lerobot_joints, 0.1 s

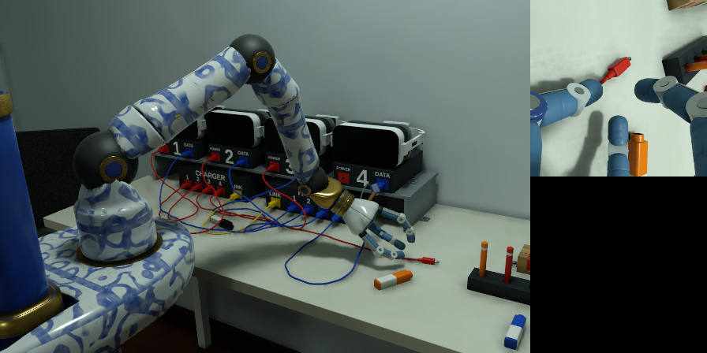R joints 25 58 4 102 63 -46 36, 542 -365 43, 26 -77 -58, -72 -56 41, 31, tips 0 -23 146, 20 12 147, -20 11 147. Torso joints 571. Base. Camera -521 -792 612, 75 57 -33, 58 -81 -6
{"j1.pos": 25.4, "j2.pos": 57.9, "j3.pos": 3.8, "j4.pos": 102.2, "j5.pos": 62.6, "j6.pos": -45.7, "j7.pos": 35.8, "grip.pos": 22, "thumb_x.pos": 0.0, "thumb_y.pos": -23.3, "thumb_z.pos": 146.5, "index_x.pos": 20.3, "index_y.pos": 11.7, "index_z.pos": 146.7, "middle_x.pos": -20.3, "middle_y.pos": 11.2, "middle_z.pos": 146.8, "t1.pos": 571.0, "forward.pos": 0.0, "left.pos": 0.0, "turn_left.pos": 0.0}

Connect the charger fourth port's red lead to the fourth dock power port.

{"j1.pos": 25.7, "j2.pos": 58.1, "j3.pos": 4.2, "j4.pos": 101.9, "j5.pos": 62.8, "j6.pos": -46.0, "j7.pos": 35.2, "grip.pos": 22, "thumb_x.pos": 0.0, "thumb_y.pos": -22.9, "thumb_z.pos": 146.6, "index_x.pos": 20.0, "index_y.pos": 11.5, "index_z.pos": 146.6, "middle_x.pos": -20.3, "middle_y.pos": 11.7, "middle_z.pos": 146.7, "t1.pos": 570.4, "forward.pos": 0.0, "left.pos": 0.0, "turn_left.pos": 0.0}
